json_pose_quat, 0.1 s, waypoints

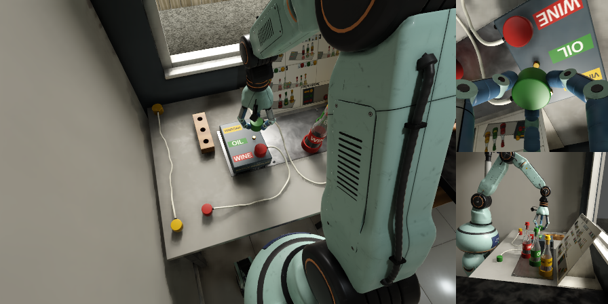R 436 -26 141, -9 -7 -99, 83 55 -11, 36, tips 0 -26 146, 23 13 146, -22 13 147. Base. Head -17 59. Camera 34 191 698, 49 -15 -86, -29 -96 0
{"arm": {"position": [0.436, -0.026, 0.141], "rotation": [0.024, -0.471, -0.880, 0.051], "gripper": 0.036, "thumb": [0.000, -0.026, 0.146], "index": [0.023, 0.013, 0.146], "middle": [-0.022, 0.013, 0.147]}, "base": [0.000, 0.000, 0.000], "head": [-0.289, 1.029]}

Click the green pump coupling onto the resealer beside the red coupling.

{"arm": {"position": [0.438, -0.027, 0.141], "rotation": [0.025, -0.471, -0.880, 0.049], "gripper": 0.021, "thumb": [0.000, -0.007, 0.138], "index": [-0.001, -0.001, 0.133], "middle": [0.002, -0.001, 0.134]}, "base": [-0.001, 0.000, 0.000]}
